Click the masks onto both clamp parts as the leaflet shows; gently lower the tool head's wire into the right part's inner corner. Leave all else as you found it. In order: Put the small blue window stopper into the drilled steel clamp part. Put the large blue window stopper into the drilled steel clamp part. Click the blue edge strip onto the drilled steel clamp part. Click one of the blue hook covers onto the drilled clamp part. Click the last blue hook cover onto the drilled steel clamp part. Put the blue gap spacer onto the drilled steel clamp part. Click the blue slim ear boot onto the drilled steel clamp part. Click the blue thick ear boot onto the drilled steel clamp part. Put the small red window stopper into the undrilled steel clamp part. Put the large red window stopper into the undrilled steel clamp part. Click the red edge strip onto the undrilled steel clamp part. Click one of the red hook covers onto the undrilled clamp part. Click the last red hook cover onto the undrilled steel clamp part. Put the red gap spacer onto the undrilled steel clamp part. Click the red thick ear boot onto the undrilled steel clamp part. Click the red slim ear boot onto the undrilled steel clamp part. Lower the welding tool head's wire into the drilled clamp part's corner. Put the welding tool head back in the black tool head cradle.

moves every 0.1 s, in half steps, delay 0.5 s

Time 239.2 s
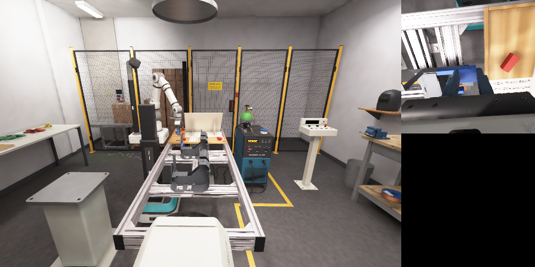C517 R448617634500600500505500600031e402487672

R502500499
R500500500
hold
hold
hold
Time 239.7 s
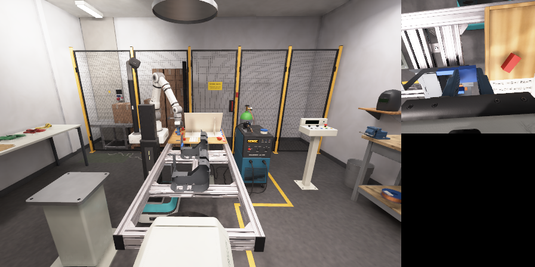C517 R448617634500600499505501600031e402487672

hold
R501498502
R501496502
hold
R500500500
R500502500
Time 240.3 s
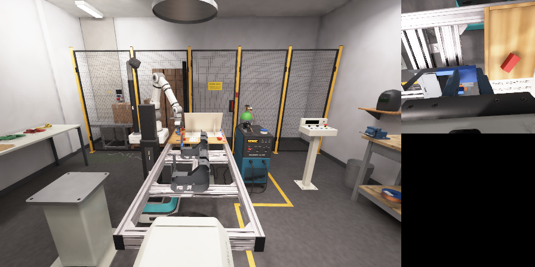C517 R448617634500600500505500600031e402487672

hold
hold
hold
R500496500
R499492498
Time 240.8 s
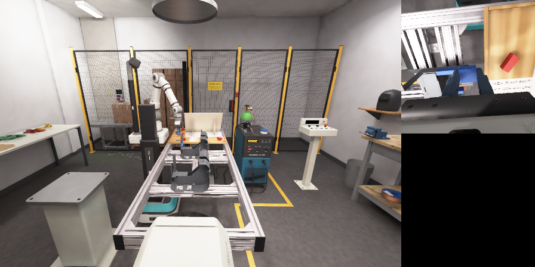C517 R448617634500600500505500600031e402487672

R496492497500498500500
R496498497
R499504498
R501508497
R500510500
R500510500
R501510502
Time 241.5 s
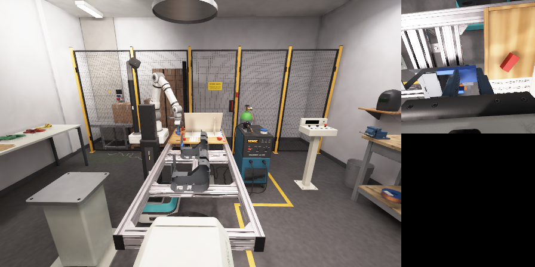C517 R448616634500600500504500600031e401487673

R498510501
R498512501
R498516501
R498520501
R496522502
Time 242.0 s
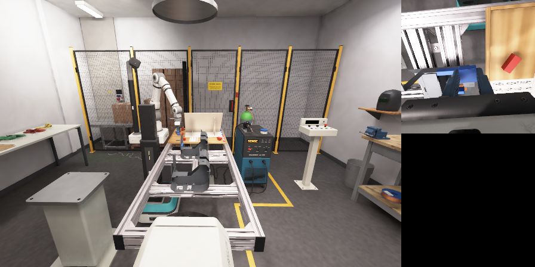C517 R448618633500600500504500600031e402487672

R500500500500500500500
R498500501
hold
hold
hold
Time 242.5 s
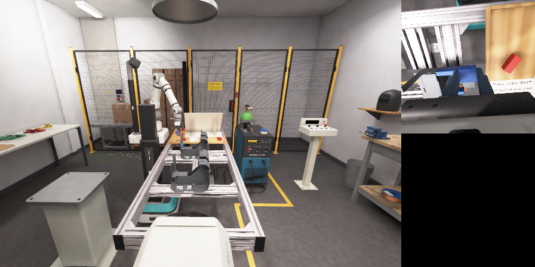C517 R448619633501600500504500600031e403488671

hold
R496496502498500501500
R496494502
R496496502
R496498502
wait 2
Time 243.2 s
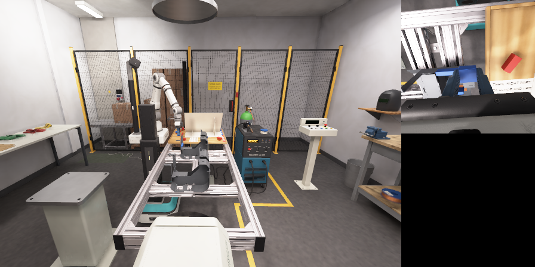C517 R448619633500600501504499600031e402488671

R498500501500500500500
hold
hold
hold
R500500500
hold
hold
hold
R500500500500500500513
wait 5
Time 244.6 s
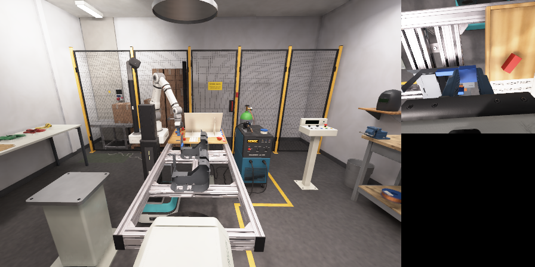C517 R448619633500600501504499600031e403488671

R498486501498500501500
R500470504
R509446518498496501500
R522430532500492500500
R538424548500482500500
R549430561500472500511
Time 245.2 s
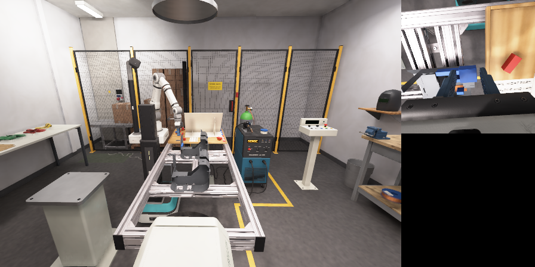C517 R448618633500600501504499600044e402487672

R557436568500464500500
R556438571500460500500
R556440571502460499500
R558442572502460499500
R559446574501460502500
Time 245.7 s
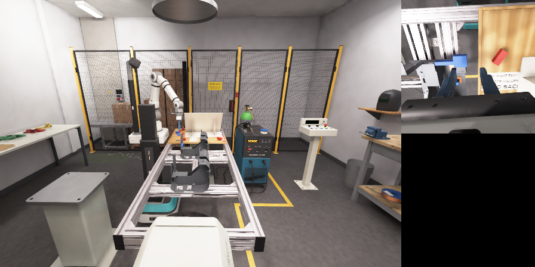C517 R453603641500600500495500600044e393484682

R559448574501460502500
R560450576502460499500
R563452577502462499500
R563458578500462500500
R566464579500460500500
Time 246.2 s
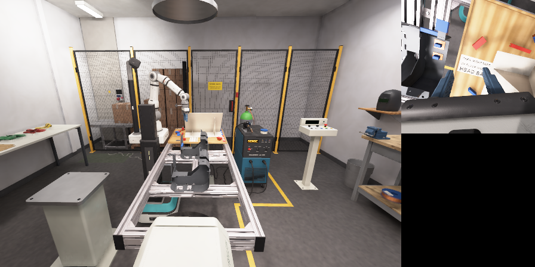C517 R468587660500600499461501592055e391483688

R566472579502460499500
R565480582502460499500
R568490583500462500500
R570500582500462500500
R569514580502460499500
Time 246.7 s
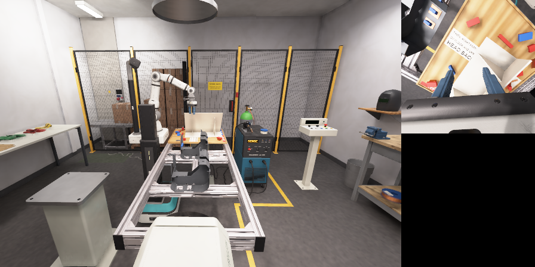C517 R483575680500600499431501573055e397484690

R568526579502460499500
R567536577500462500500
R566544575500462500500
R564554570500460500500
R562558566502460499500
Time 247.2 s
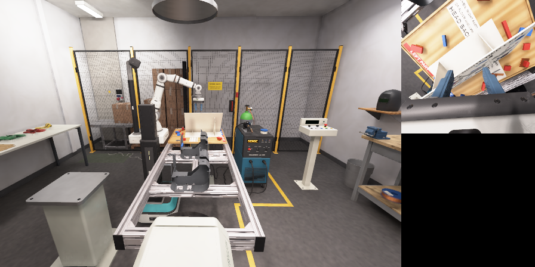C517 R500572701500600499410500544055e413489695

R561562564502462499500
R560566562502462499500
R559570559500460500500
R558572557499460498500
R558572557499462498500
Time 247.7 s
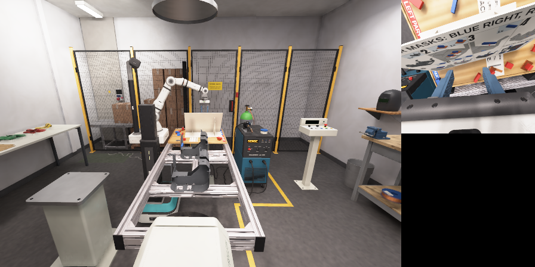C517 R517582721499600499400499510055e432499703

R555574556502462499500
R554576554502462499500
R556576553500462500500
R556576553499464498500
R552578550500466500500
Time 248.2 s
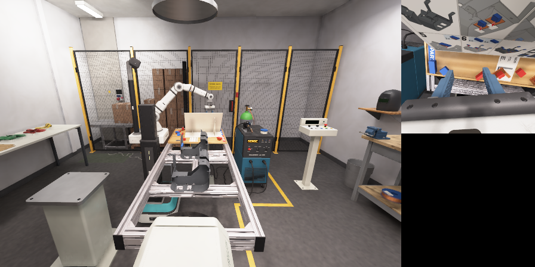C517 R532600737499600499403499474055e449515713

R544574541502476499500
R534564530502488499500
R519546517501496497500
R508530507
R503514501
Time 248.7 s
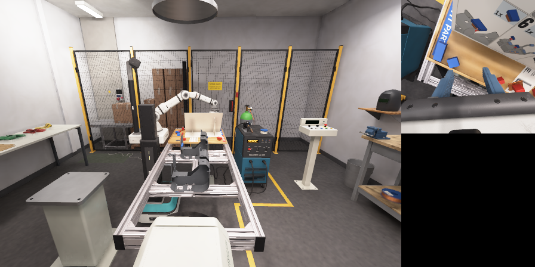C517 R546620751499600499417499444055e464539722

hold
hold
hold
hold
hold
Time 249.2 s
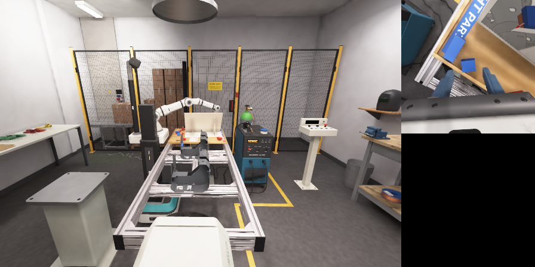C517 R552633757500600499423499437055e468551725

R499506498
R497512499500498500500
R497522499
R499528498
R500528500502498499500
R500524500
R500518500500500500500
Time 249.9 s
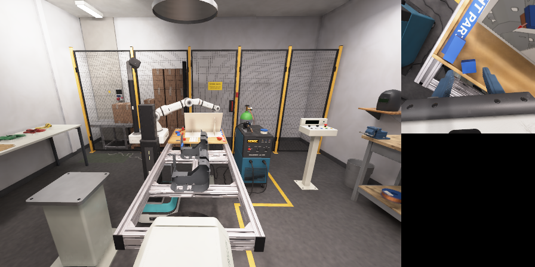C517 R552634757500600499423500437055e468551725

R500512500
hold
hold
R499498498500500500460
R500500500500500500460
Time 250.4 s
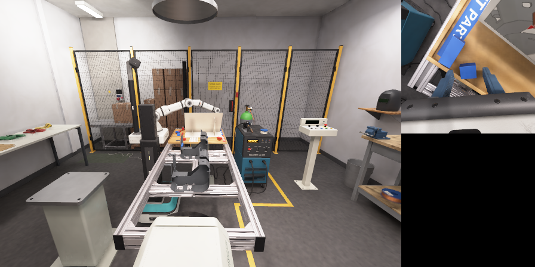C517 R552640757500600500424500435055e469554725

R500500500500500500460
R500500500500500500460
R500498500500500500460
R500500500500500500467
R500500500
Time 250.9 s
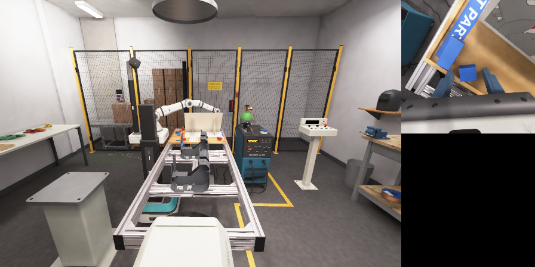C517 R552641757500600500423500436051e469554725

hold
hold
hold
R499486498
R496470497
R489442485500502500500
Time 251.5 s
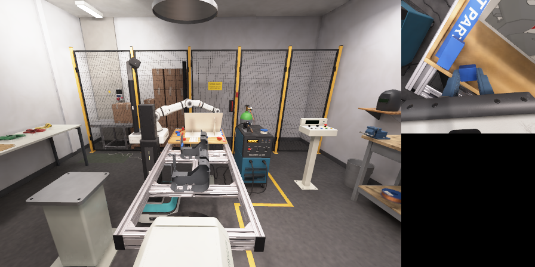C517 R552641757500600500423500436031e469554725

R478424473500508500500
R468408460500516500500
R459406451500524500500
R455406446501532502500
R454408444501536502500
R455410442501536502500
R454412440498536501500
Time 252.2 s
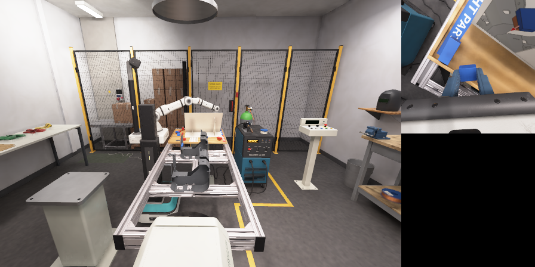C517 R550631754500600500422500438031e466545723

R451412437498536501500
R450414435499536503500
R451416433501536502500
R450420431500536500500
R447424430500536500500
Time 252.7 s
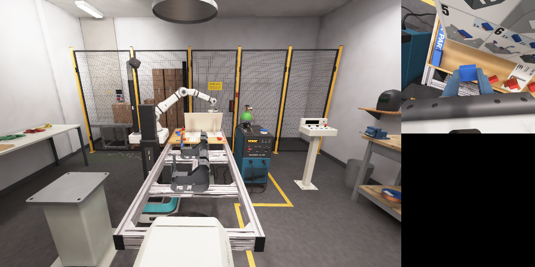C517 R538605739500600501407501464031e451516712

R445430426499536503500
R445436420499536503500
R445444415500536500500
R441452413500536500500
R440462409498536501500
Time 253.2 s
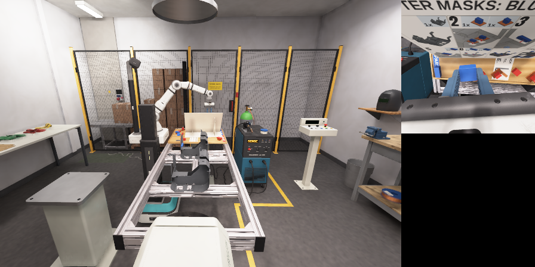C517 R525583721501600500400501496031e434500702

R441474406499536503500
R441484402501536502500
R440494400500536500500
R441504402498536501500
R441514404498534501500
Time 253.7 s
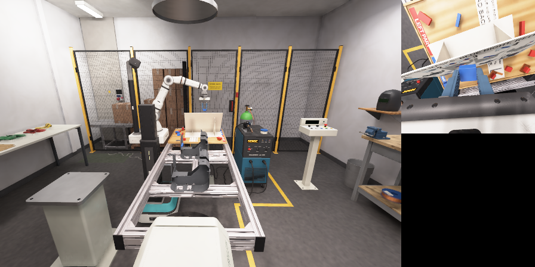C517 R510568700500600500404500528031e417490693

R443522403498534501500
R443528403498536501500
R443532403498536501500
R444538405500536500500
R445540407500536500500
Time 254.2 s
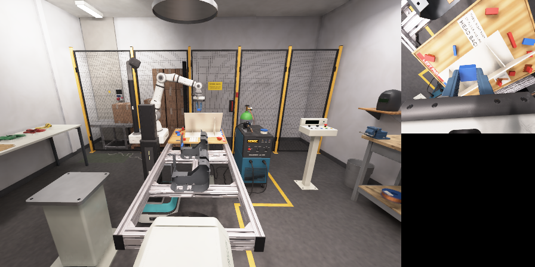C517 R495566674500600500418500557031e404486687

R446542408498536501500
R446544408498534501500
R446548408498534501500
R446548408498536501500
R447548410498536501500
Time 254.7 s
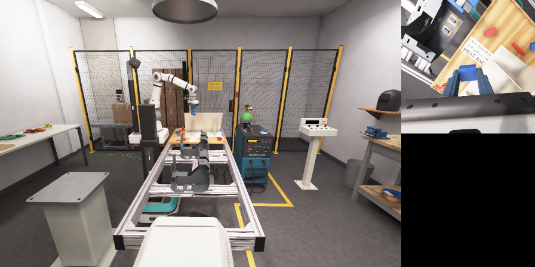C517 R481575649500600501441500580031e399485682

R447550410500536500500
R445552411500536500500
R445552411498534501500
R447554415498530501500
R451556419498526501500
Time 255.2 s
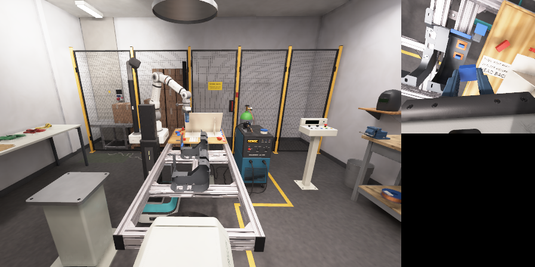C517 R467586625500600500469500595031e400486674

R460560435498516501500
R472558455498508501500
R487546477
R496532491
hold
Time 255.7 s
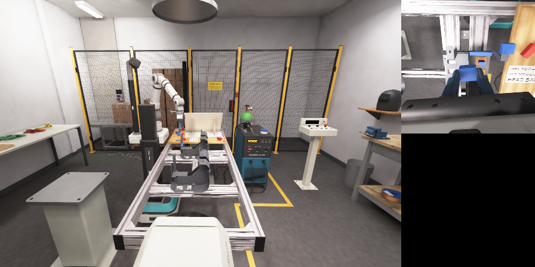C517 R453600603500600501499499600031e403491661

R501504502
R501500502
hold
hold
R501502502
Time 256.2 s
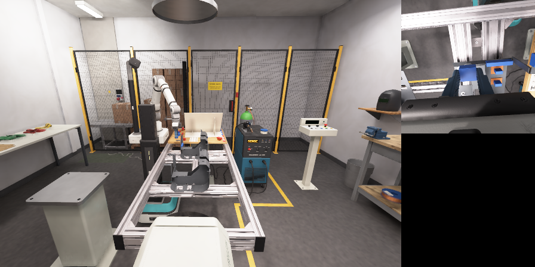C517 R448612594500600500505500600031e406494653

R502506504
R502510504
R501510502
R501510502
R501508502
R500508500
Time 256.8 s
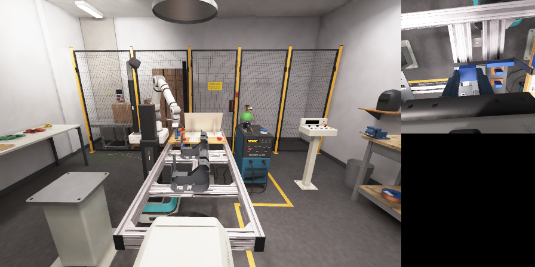C517 R448613594500600500505500600031e406495653

R500510500
R500510500
R500510500
R500510500
R499510503
